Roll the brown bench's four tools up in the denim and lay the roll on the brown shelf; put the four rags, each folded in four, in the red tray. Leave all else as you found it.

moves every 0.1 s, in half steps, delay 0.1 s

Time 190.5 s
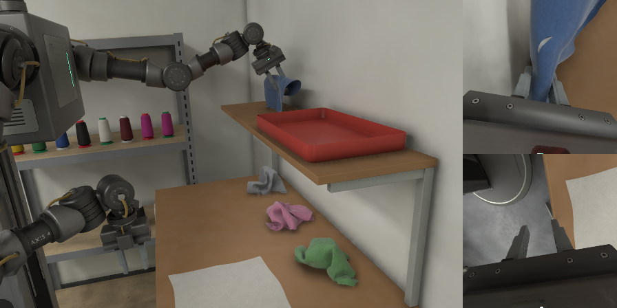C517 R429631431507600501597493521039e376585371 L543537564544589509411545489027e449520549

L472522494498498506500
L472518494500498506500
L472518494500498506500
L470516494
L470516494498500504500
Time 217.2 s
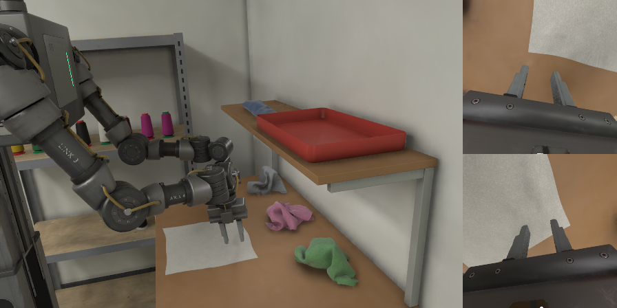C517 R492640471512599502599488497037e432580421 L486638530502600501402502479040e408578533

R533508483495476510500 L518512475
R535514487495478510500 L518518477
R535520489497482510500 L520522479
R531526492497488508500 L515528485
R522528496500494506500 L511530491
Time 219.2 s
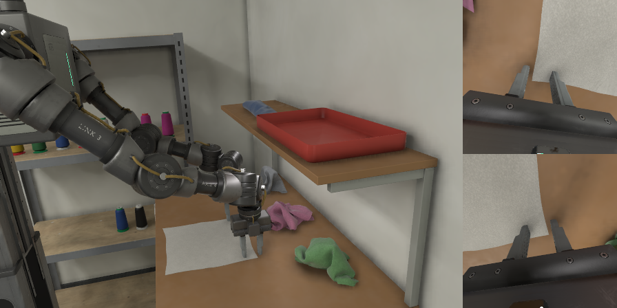C517 R504649466500600500598500521037e451565424 L492649523500600501402500479037e419570531

hold
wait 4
R500502500 L500502500
hold
R500504500 L500504500
R500504500500500500491 L500504500500500500492
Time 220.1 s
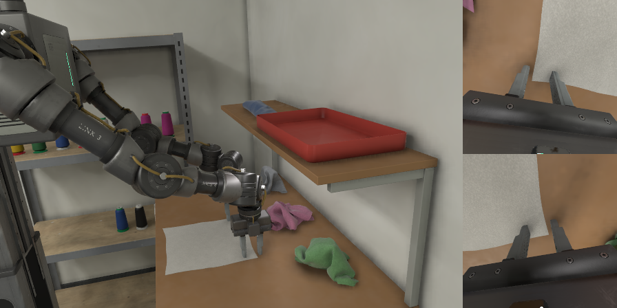C517 R504649466500600500598500521037e451565424 L492649523500600501402500479037e419570531

R496504500 L496504498
R494504500500500500484 L494504498500500500482
R494504498 L494504500
R494504498500500498491 L494504500500500500491
R494504498 L492504499
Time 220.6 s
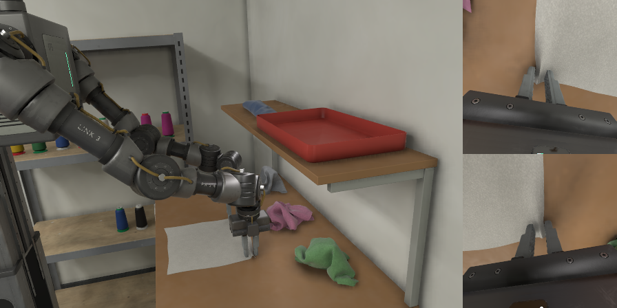C517 R503649466500600500598500521019e451566424 L491649523500600500402500479019e418571531

R494504498500500500495 L492504499500500500495
R492504497500500500495 L492504499500500500495
R492504497 L494506500
hold
R498504500 L496504500
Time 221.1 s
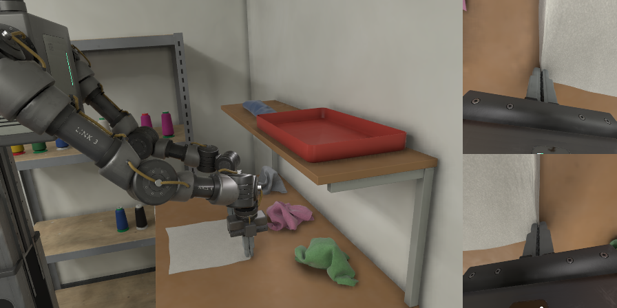C517 R502649466501600500598499521002e449568422 L490649522500600500402501478002e416573531

hold
hold
hold
hold
Re486510505
Re473520508
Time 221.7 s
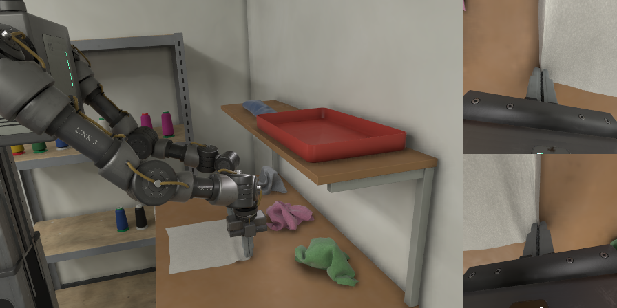C517 R501649466501600500598499521002e449568422 L489649522500600500402501478002e415573531

Re467524510
Re467524510
Re469520512
R498502500e471518510
R494494500e473518506 L494494500
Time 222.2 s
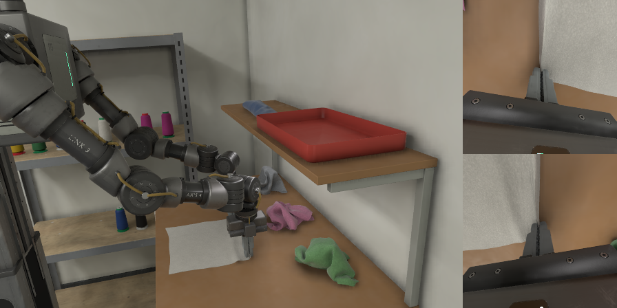C517 R501649466500600500598500521002e441573425 L489649522500600500402501478002e415573531

R490482499500500498500 L486484499500500498500
R484468497500500494500 L480470496500500496500
R476460494501500492500 L474460496500500494500
R470456494500500494500 L468456496502500494500
R470458494502500494500 L466458495502500494500
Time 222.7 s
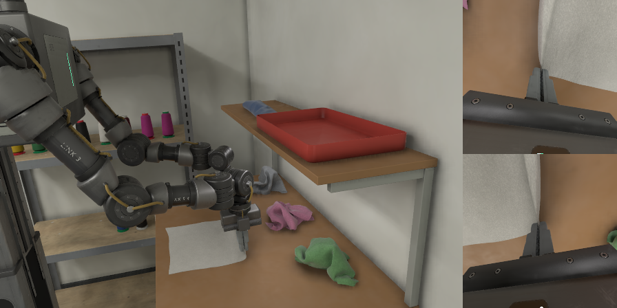C517 R497642465504600501598496521002e432579424 L485642522504600501402504478002e408578530

R470460494502500494500 L468460494500500494500
R469462492500500494500 L468462494500500494500
R465462491500500494500 L465464491502502494500
R461466491500500494500 L463466491502502494500
R460470493500500494500 L461472491502500494500
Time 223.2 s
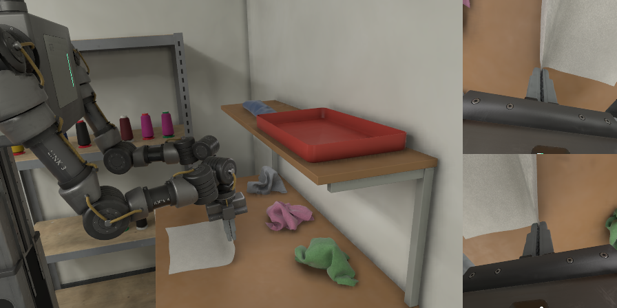C517 R489632463510600502597490521002e420585422 L476632520510600502403510479002e396584528

R458474493501500492500 L459476491501500492500
R457478491503500492500 L457478491501500492500
R455480490503500492500 L455478489503500492500
R453484490503500492500 L453482488503500492500
R453490490501500492500 L451490490503500492500
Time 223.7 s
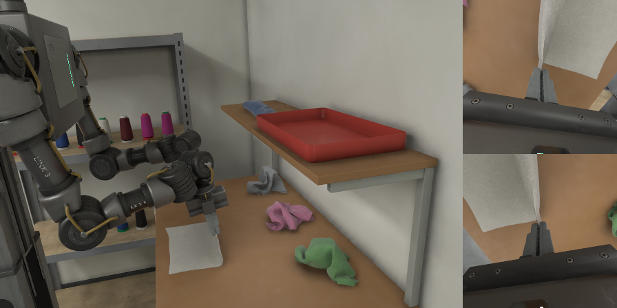C517 R478625461517599504596483521002e407589419 L465625517517598504404517479002e383589528

R453500488501500492500 L453502490501500492500
R453510488501500492500 L455510490501500492500
R455518490503500492500 L455518490503500492500
R455524490503500492500 L455524490503500492500
R459528491502500494500 L459526491500500494500
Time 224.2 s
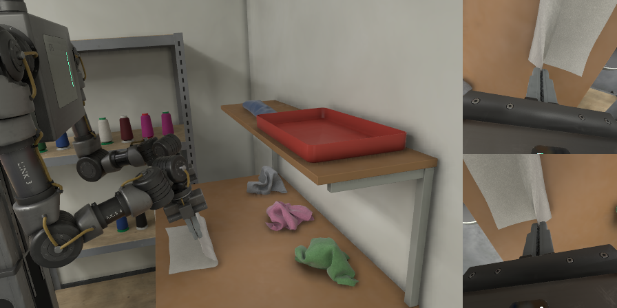C517 R465627458524597505595475521002e397592408 L453627515524597506405525480002e369591534

R461530491502500494500 L461530491500500494500
R464532493502500494500 L465532491500500494500
R468538494500500494500 L467538491500500494500
R470542494500500496500 L471542492500500496500
R470544494502498496500 L472542494500500496500
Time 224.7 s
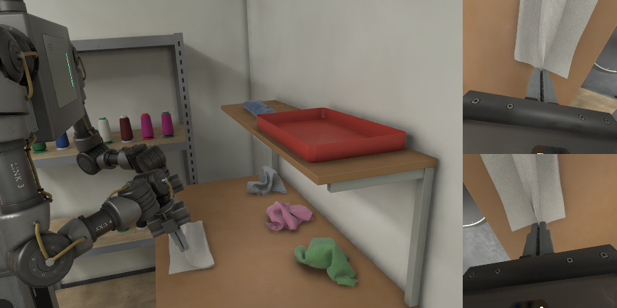C517 R456635456530595506593469520002e399590389 L443636512530595507407531480002e363590550

R472544496 L472544494500500496500
R474542494502500498500 L474542496
R480536496 L480536496500500498500
R486524495500500498500 L486524497
R492514497 L492512497
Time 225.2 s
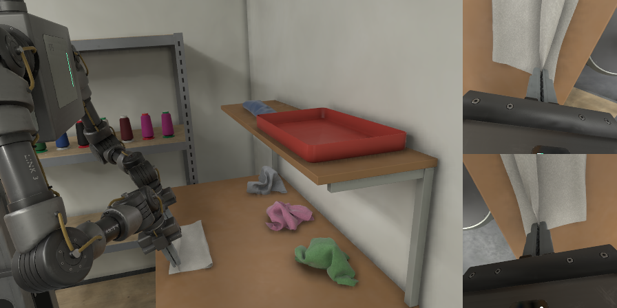C517 R450645455532594507592467520002e414584377 L437645511532594508408533480002e369585565

hold
hold
hold
hold
R502496506500498506507 L504498496498502506507
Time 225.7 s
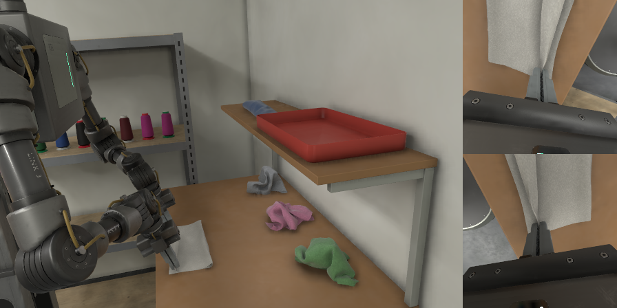C517 R449647454533594507592466520002e417583376 L436647511533594508408533480002e370584566

R500498504499498514524 L502498498495502512524
R492500499496500522500 L492500499494500522500
R487500493492502527517 L486500499494500528518
R479500492492502527500 L478502496494500528500
R475502492494500526500e425508591 L476502496496500526500
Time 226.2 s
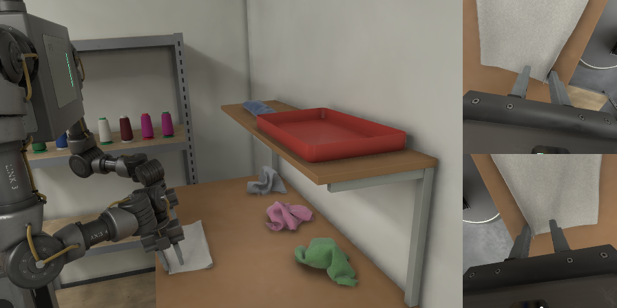C517 R447647454516599504596483521033e395591390 L435647510517599502404517479033e358591545

R475502492494500520500e451500560 L476500496498498520500
R474502494495500516500e467498542 L474500494499498516500
R472498494495500512500 L472498494499500512500
R474494496 L472496494
R480494496498500502500 L480494496500500502500
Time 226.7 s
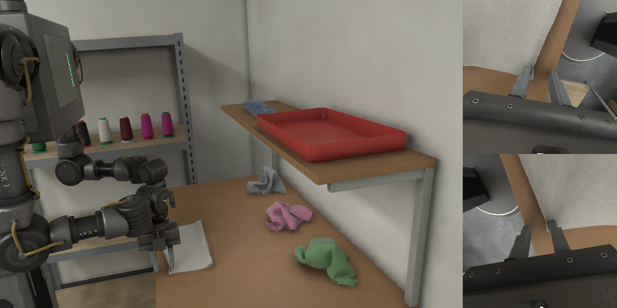C517 R440647452500600501598499521033e380592407 L428647509501600500402501479033e354592527

R486496497 L486496497500500502500
L494498498
hold
R500500500
hold
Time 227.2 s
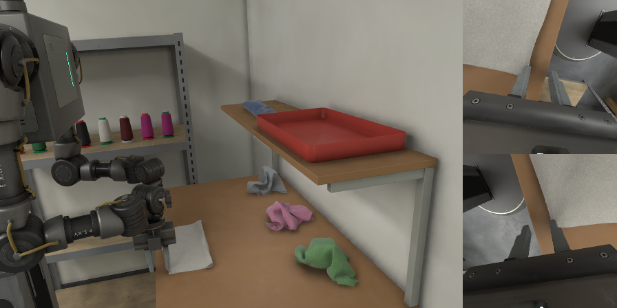C517 R438646452500600500598500522033e378591407 L425646508500600500402500479033e351592526

R498496500500500500503 L500496500500500500503
R500480498 L500480504500494500500
R500460496 L498460506500486500500
R503460490500500502500 L497460510500478500500
R503470484 L497470514502472500500
R507482483 L501482518502468500500
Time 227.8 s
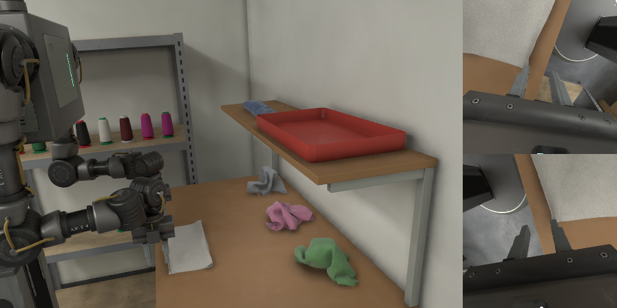C517 R438640451500600500598500522036e374591412 L425640510500600499405500470036e350591522

R510488481 L505486518500468500500
R514490479 L507490519500468500500
R514492479 L509492519500470500500
R509494487 L507496513500480500500e505502518
Le501502534
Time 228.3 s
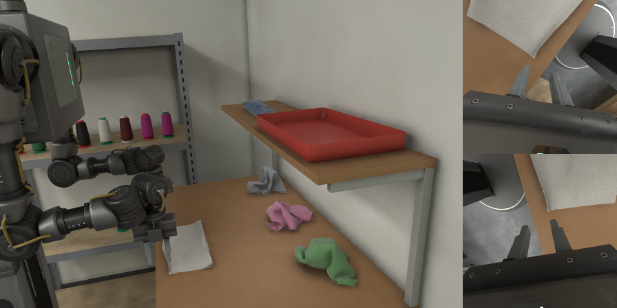C517 R440636445499600500598501521036e373590415 L426636514500600500417500444036e350591522

Le500502546
Le504502546
Le507502545
L500498500e511500543
Le513498541
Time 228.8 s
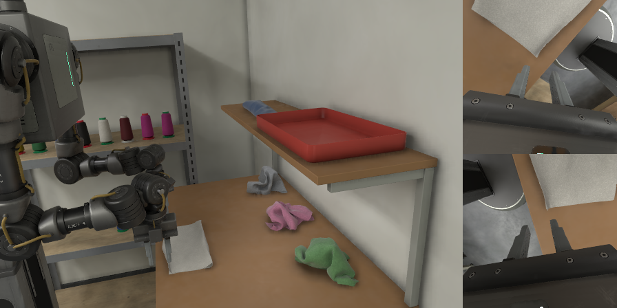C517 R441636445499600500598501521036e373590416 L426636515500600500419500442036e351592532

L500500500500500500503e517498539
R507500490 L503500508500490500500e518500527
R515498481 L511498517500476500500e515500513
R522496476 L516496521500470500500
R524496474 L520496524500468500503
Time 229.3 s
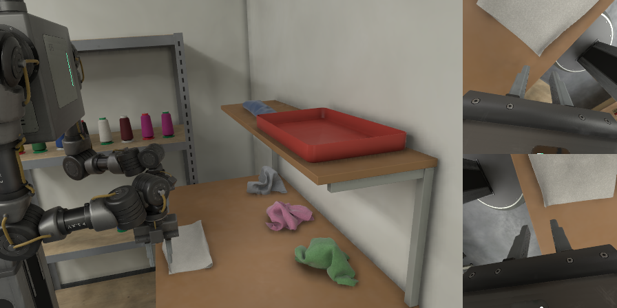C517 R442636443499600500598501521036e373590416 L427636517500600500424500435036e354591541

R520498475 L519498519500472500500
R515500481 L515498515500480500500e517500507
R509500489e505502490 L507500509500490500500e511498509
hold
hold
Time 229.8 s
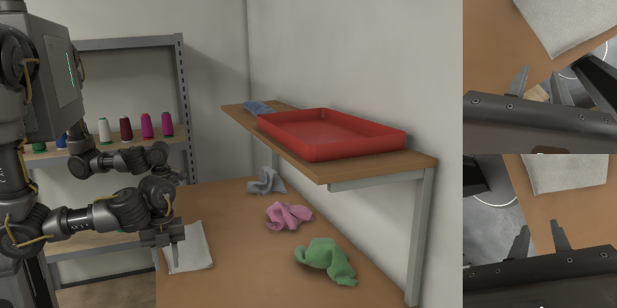C517 R447636438499600500598501521036e376590417 L431635521500600500438500421039e358591542

hold
R502500502500492500500 L504498506
R506500504500484500503 L505498514500500496500
R511500509500476500500 L508498521502498494500
R513500509500470498500 L510498527503496492500
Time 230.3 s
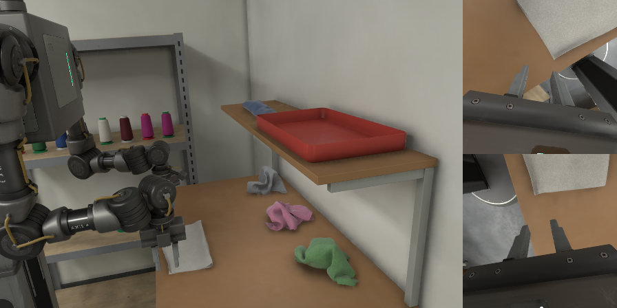C517 R447635438499600500596501527039e376590417 L432635523501600500439501421039e358591542

R513500509500468498500 L514496529503496492500
R511500509500468500500e512502495 L514496529501496492500
R511500509500466500500e512502495 L514496529501494492500
R511500509500466500500 L514498529501492492500
R511500511500466500500 L516496529503492490500
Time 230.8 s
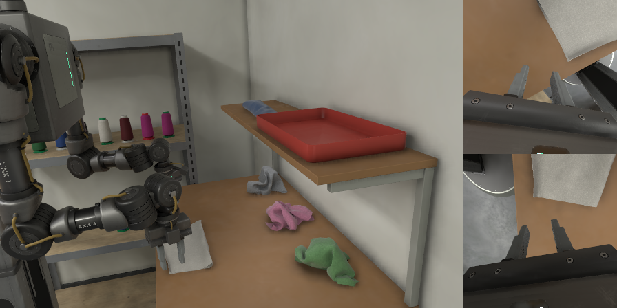C517 R450636440500600500585500553039e380591417 L435634530508600501442506419039e356591543

R511500511500468500500 L516496529503490490500
R509502511500468500500 L516496531501490490500
R509502511500470500500 L514496529501490492500
R506500506500480498500 L511496517500494494500e493502485
Le490502475
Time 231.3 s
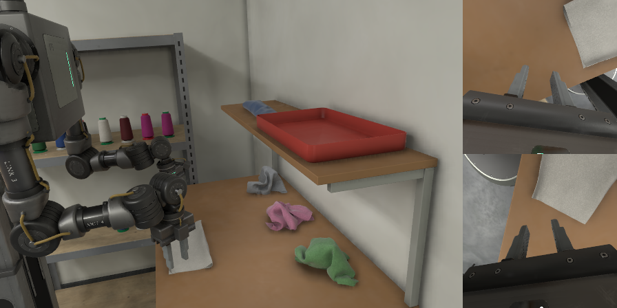C517 R453636443500600500566500575039e383591419 L439634538516599503450511414039e355591543

Le488502469
Le492502471
Le494502471
Le496502470
R502500502500496502500 L500500504500498500500e500502472
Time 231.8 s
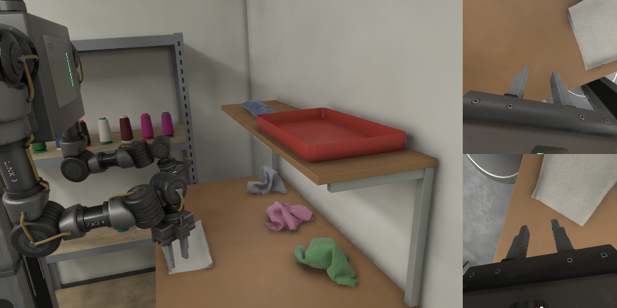C517 R453636443501600500563500577039e383591419 L440633538517598504451512414039e354592536

R504500504500484500500e506500498 L507498513500494496500
R507502509500474500500e509502493 L514496523501490492500
R507504511500468500500e510500497 L518496529499488490500
R509504513500466500500e512500505 L520496532499486488500
R509502513502466500500e511498509 L520494532497482488500
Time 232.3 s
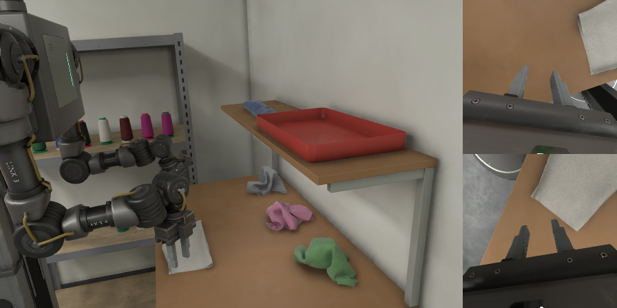C517 R455636445500600500550500586039e385591419 L442633542521598505457514411039e354592532

R509504513500468500500e512500507 L520494532497478488500
R507506513500468500500e512500507 L520492530495476488500
R507506513500466500500e512500505 L522494532495474488500
R507506513500466500500e512498505 L522492532493472487500
R507508513500468500500 L522494532493470487500
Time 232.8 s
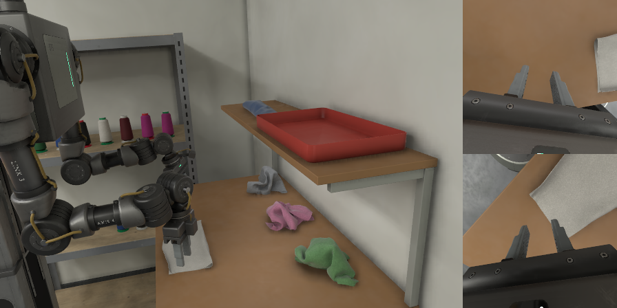C517 R457638448500600500522500598039e388591420 L447631550531595506477514404039e356592529

R505510512500468500500 L524492532491468487500
R505510514500466500500 L524492532491466485500
R505510514500466500500 L524492530489466485500
R505510512500470500500 L524494530489466485500
R503508510502476500500 L520494524491472489500
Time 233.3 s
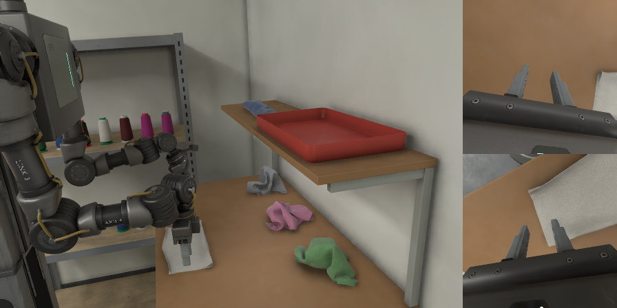C517 R458640452500600500492500600039e392590421 L453629559540591508506506400039e361592522

R503506508502484500500 L513496517494482494500
R502502504500492500500 L505498510496490496500
R500500502 L502498504
hold
hold
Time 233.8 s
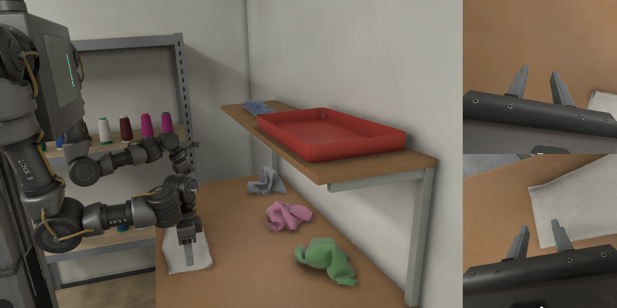C517 R459641454500600500479500598039e394590421 L456629563544589509522499402039e366591518

hold
R500504500
R500508500
R500510498
R500510498
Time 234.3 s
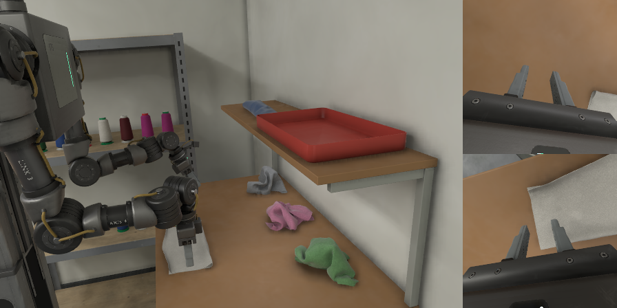C517 R459642454500600500479500598039e394590420 L456628563544589510522500402039e366591518

R500512498
R500512500
R500512500
R500512500
R500512500
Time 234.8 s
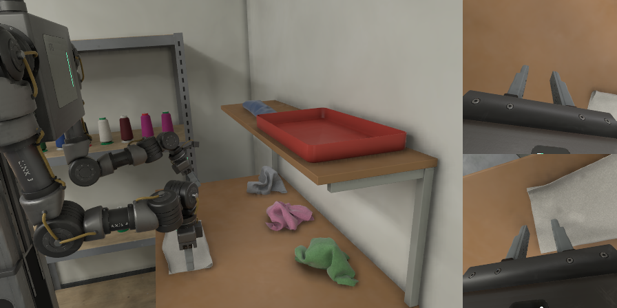C517 R459645453500600500479500598039e396591418 L456628563544589510522500402039e366591518

R500512500
R500512500
R498512498
R500510498
R500508500
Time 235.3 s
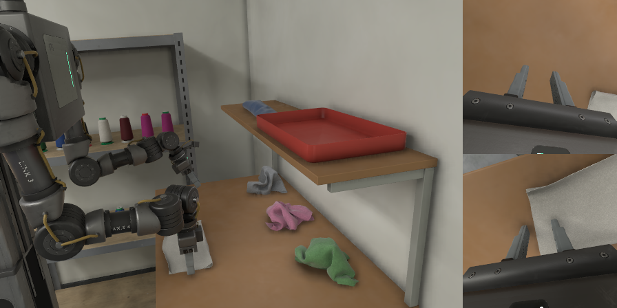C517 R459649453500600500479500598039e397591415 L456628563544589510522500402039e366591518

R500500500
hold
hold
hold
hold
hold
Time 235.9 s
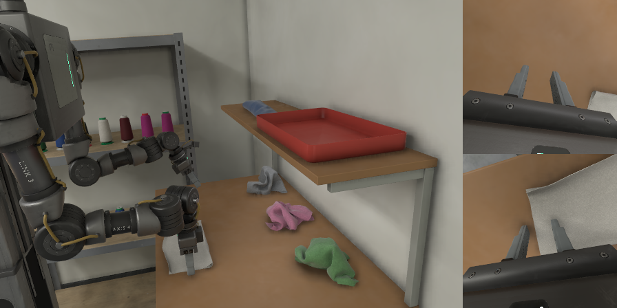C517 R459649453500600500479500598039e398591414 L456628563544589510522500402039e366591518

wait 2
R500502500
hold
R500502500500500500491
R500504502
R500502504500500500481
R498502506
R498504506500500500490
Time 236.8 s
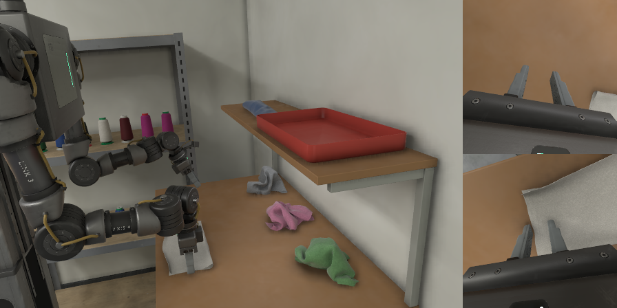C517 R459649454500600501479499598028e398591414 L456628563544589510522500402039e366591518

R498502506
R498502506498500500494
R497504508498498500494
R500504506
R500502506
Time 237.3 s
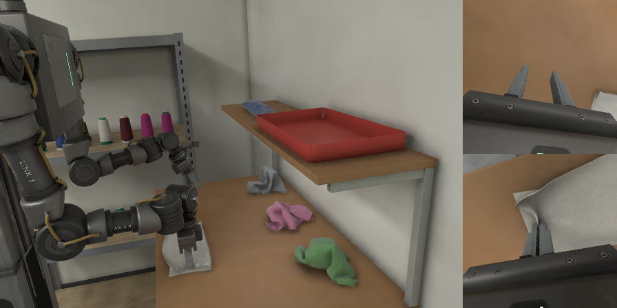C517 R458649455500600500479500598002e398591414 L456628563544589510522500402039e366591518

hold
hold
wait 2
R500502498502502500508
R500500496502502500528
R500496496
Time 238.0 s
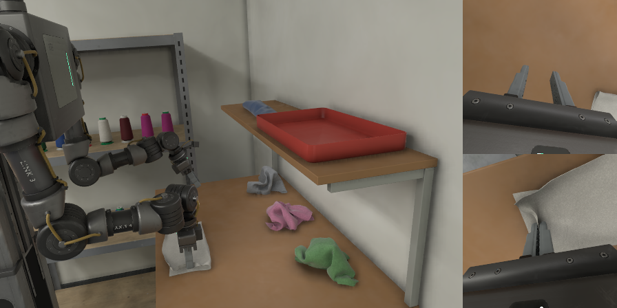C517 R458649456500600500478500598002e398591415 L456628563544589510522500402039e366591518

R502492498500500502540
R500486504
R497482512500500500514
R495488518
R496496520
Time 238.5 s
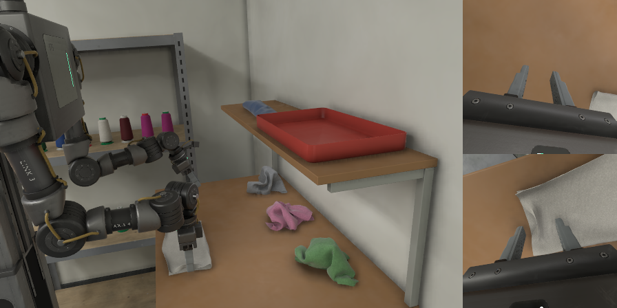C517 R458646456499600501479499598053e397591418 L456628563544589510522500402039e366591518

R497500516
R499500512
R500500506
hold
hold
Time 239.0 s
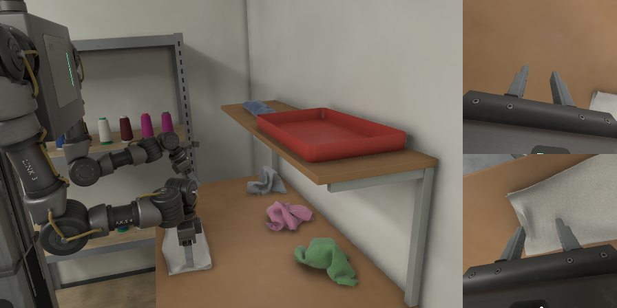C517 R458646460499600501479499598053e398590419 L456628563544589510522500402039e366591518

hold
R500504502
R498508504
R498510504
R500510502
R500510504
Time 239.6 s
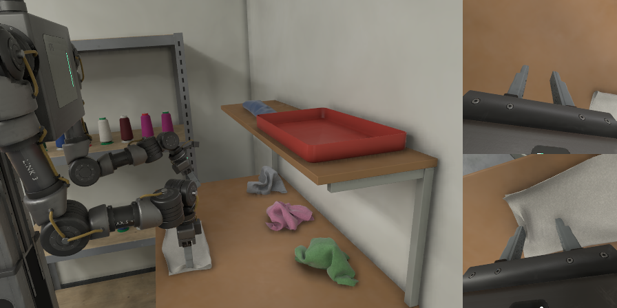C517 R457647461499600501479499598053e398590418 L456628563544589510522500402039e366591518

R498510504
R498508504
R500506502
R500500500
hold
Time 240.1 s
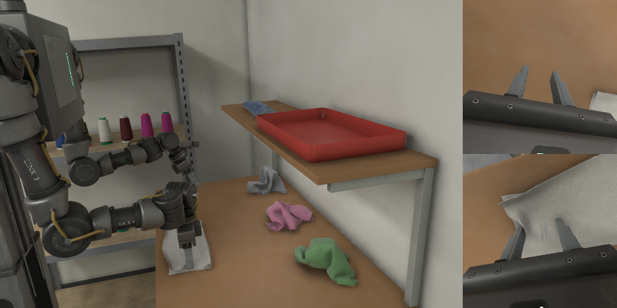C517 R457649461500600500479499598053e400590416 L456628563544589510522500402039e366591518

hold
hold
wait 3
R500502500
R500504500
hold
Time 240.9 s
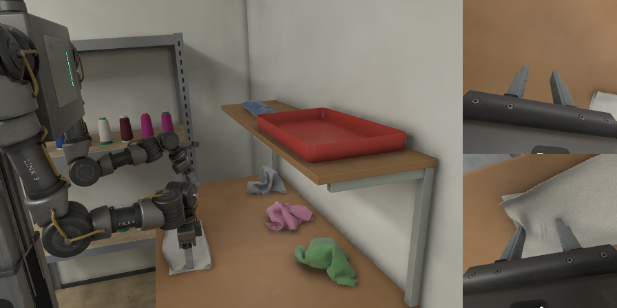C517 R457649461500600501479499598053e400590416 L456628563544589510522500402039e366591518

R500504498500498500490
hold
R500506500500500500500
hold
R498504500500500500497
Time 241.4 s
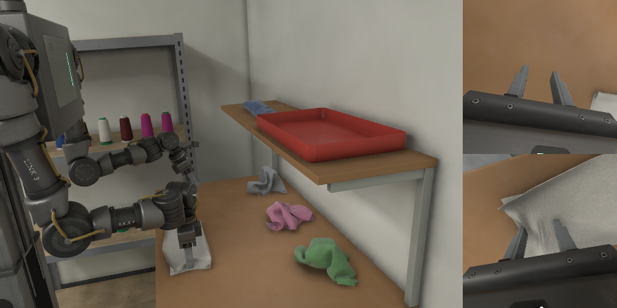C517 R457649461500600500479500598044e400590416 L456628563544589510522500402039e366591518

hold
R500504498500500500490
hold
R498506498
hold
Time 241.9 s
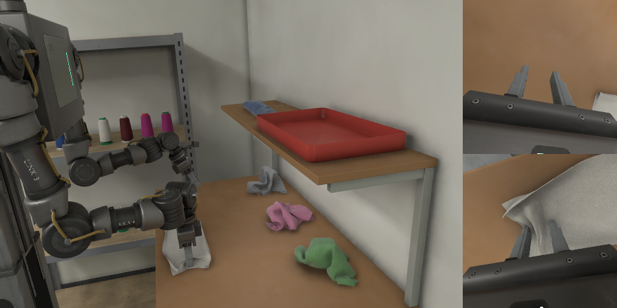C517 R457649461500600501479499598031e400591416 L456628563544589510522500402039e366591518

R498504500500500502490
hold
hold
hold
R500506498500500500490
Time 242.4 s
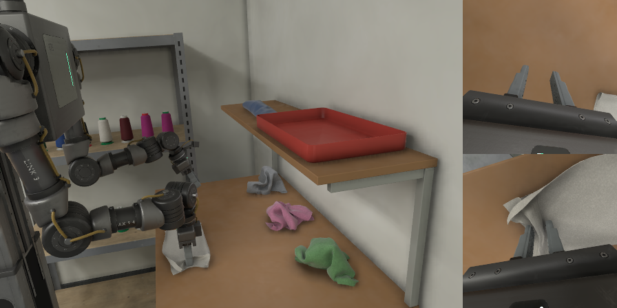C517 R457649461500600501479499598022e400591416 L456628563544589510522500402039e366591518

hold
R500504498500500500497
hold
R500506500500500500494
R498506500500500500494
